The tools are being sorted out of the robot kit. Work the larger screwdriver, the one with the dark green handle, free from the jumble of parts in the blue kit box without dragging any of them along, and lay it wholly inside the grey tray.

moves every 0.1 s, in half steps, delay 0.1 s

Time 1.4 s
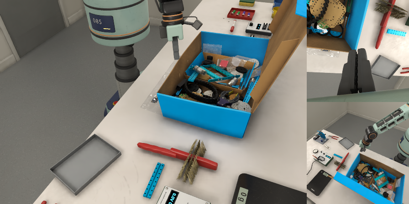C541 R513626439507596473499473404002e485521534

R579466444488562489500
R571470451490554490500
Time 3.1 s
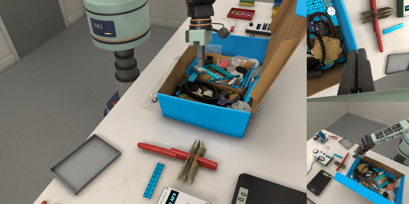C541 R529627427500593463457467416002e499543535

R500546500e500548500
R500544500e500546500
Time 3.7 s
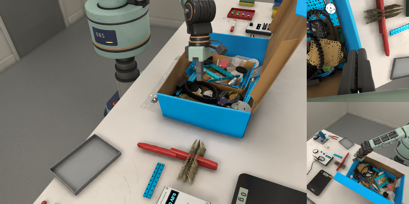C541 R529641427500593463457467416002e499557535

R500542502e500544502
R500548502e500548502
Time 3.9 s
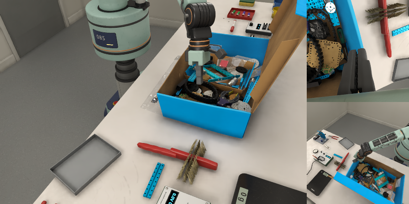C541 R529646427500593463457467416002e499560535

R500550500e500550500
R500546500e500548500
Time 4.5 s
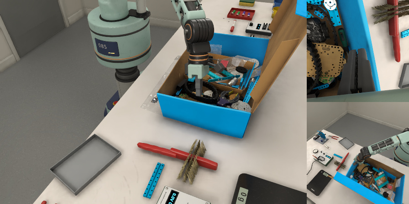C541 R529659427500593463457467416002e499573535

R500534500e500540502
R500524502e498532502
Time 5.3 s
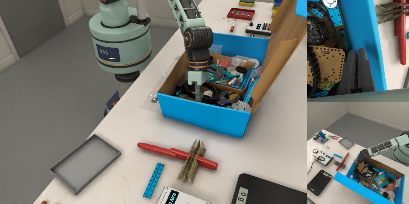C541 R529665427500593463457467416002e499581535

R507538495500498500500
R516578491
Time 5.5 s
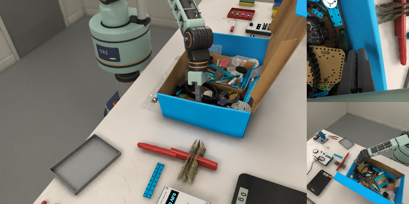C541 R529665427500593463457467416002e499581535

R520610492500498500500
R519604496
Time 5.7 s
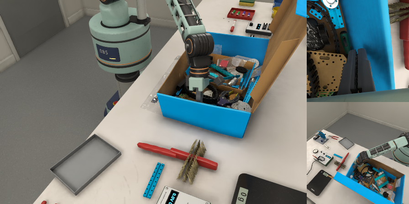C541 R530670427500593463457467416002e499585533

R513580505
R509560506
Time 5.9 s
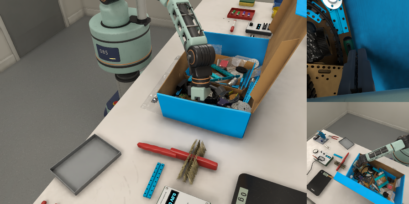C541 R532680426501593463458467416002e500592532

R507540507
R503526507
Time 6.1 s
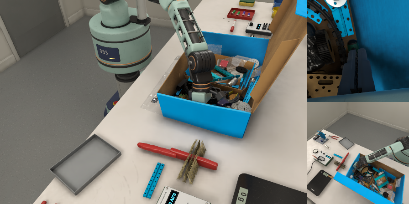C541 R533687427501593463458467416002e501596531

R503516507
R504514511
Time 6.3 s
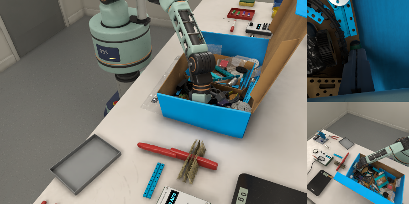C541 R533689427501593462458466416000e501597531

R505514513
R505510515502498500500
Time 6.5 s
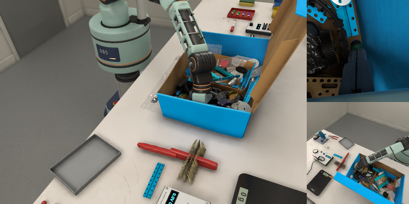C541 R534689428501593462458466416000e502597532

R503500513504496499500
R502490509509494498500
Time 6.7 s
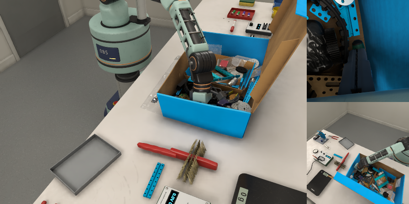C541 R534689429501593462458466416001e502596532

R499486504513492495500
R496484499516490491521
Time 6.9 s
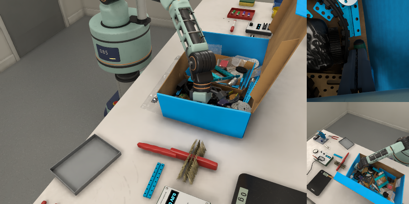C541 R534688430502594465460469414002e502595532

R496490499514490493500
hold
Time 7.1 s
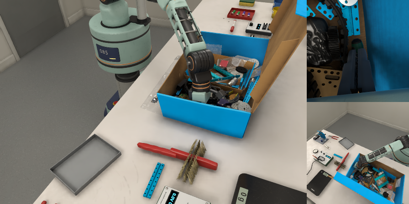C541 R534687430506595470462475411002e499594530

hold
R502500502500500500500
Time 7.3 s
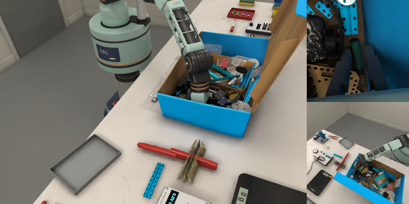C541 R534687429507596472463476410021e497595528

R500500500
hold
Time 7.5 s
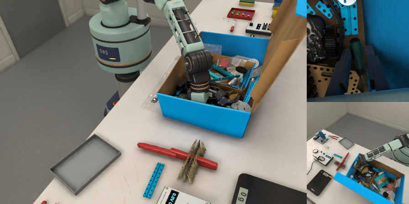C541 R534687430507596472463477410022e497595528

hold
R500508502
R500516502
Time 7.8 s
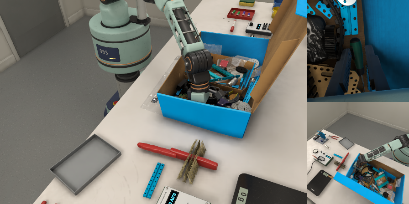C541 R534687430507596472463476410022e497594528

R500522502500502500500
R502522502
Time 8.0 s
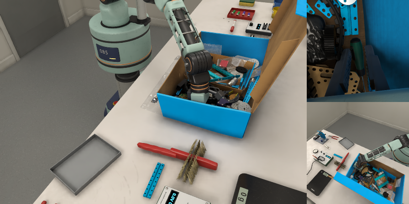C541 R534688430507596472463476410022e497595528

R502516502
hold
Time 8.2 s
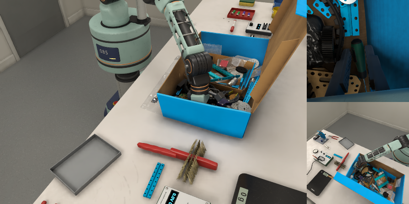C541 R534690430507596472462476410022e497596528

hold
R500504500500500500487
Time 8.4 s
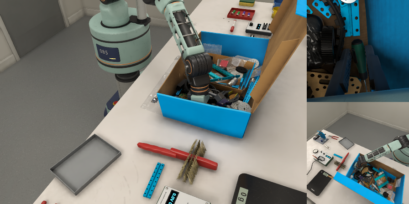C541 R534690430507596472462476410022e497596528

hold
hold
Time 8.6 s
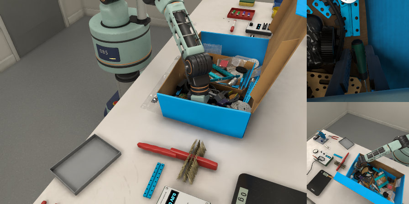C541 R534690430507596472462477410022e497596528

hold
hold
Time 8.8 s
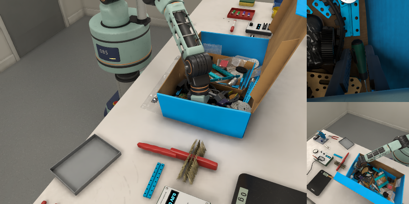C541 R534690430507596472462477410022e497597528

hold
hold
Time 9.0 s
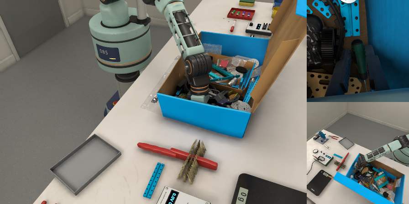C541 R534690430507596472462477410022e497597528

hold
hold
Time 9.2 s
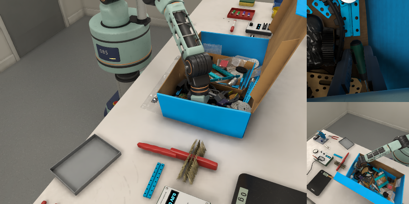C541 R534690430507596472462477410018e497597528

hold
hold
R507498497
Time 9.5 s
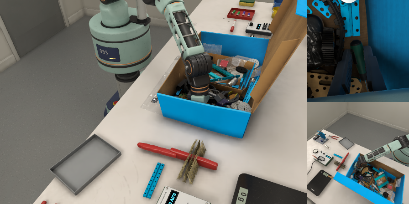C541 R534690430507596472462477410018e497597528

R513494495
R516482491
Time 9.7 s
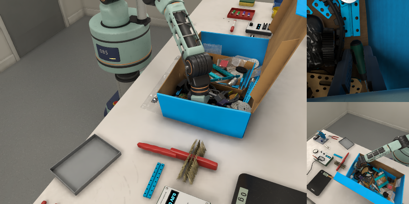C541 R534690430507596472462477410018e497597528

R512470490
R506452491
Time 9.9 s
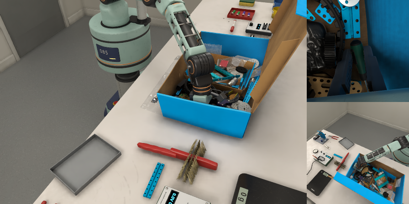C541 R536689429507596472462477410018e497598528

R500442492
R497434493
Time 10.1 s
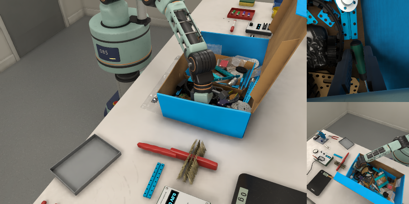C541 R536685428507596472462477410018e497598527

R496438497
R498458500
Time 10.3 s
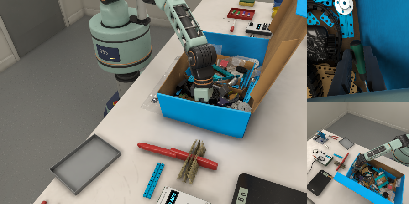C541 R536679427507596472462476410018e496595528

hold
hold
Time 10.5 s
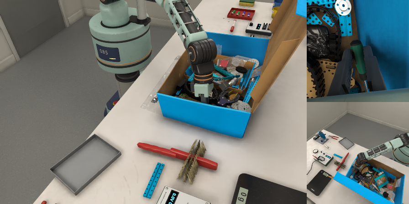C541 R536675427507596472462476410018e496593528

hold
R492462498500498502500
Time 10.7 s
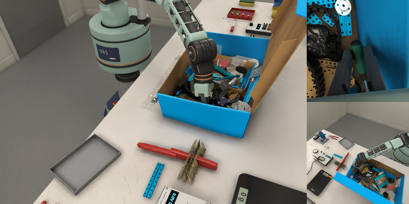C541 R536675427507596472462477410018e496592528

R487422495
R477386491498496500500
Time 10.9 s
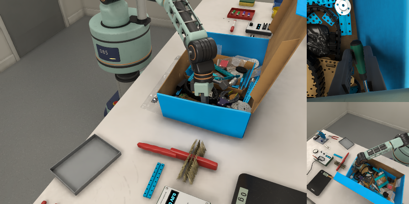C541 R536674427507596472462476410018e496592528

R467384489498496500500
R445402481498490500500
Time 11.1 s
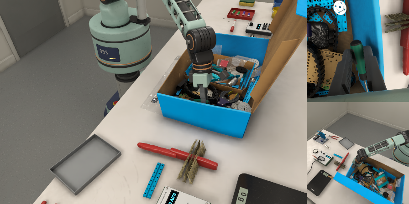C541 R534664427507596471463476410018e494587529

R424426472496486501500
R401464464494478501500
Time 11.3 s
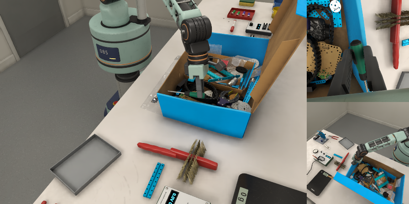C541 R529653425508595471466475409018e491581529

R392494460492474500500
R386514457490472500500
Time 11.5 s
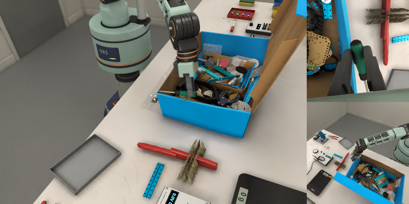C541 R520650421510595469473473408018e487576528

R384518456490472500500
R384522456489472502500
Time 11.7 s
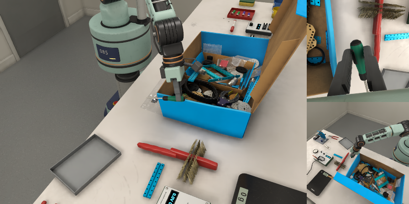C541 R509652417513594468481470406018e481574526

R384522458489472502500
R386524459490474500500
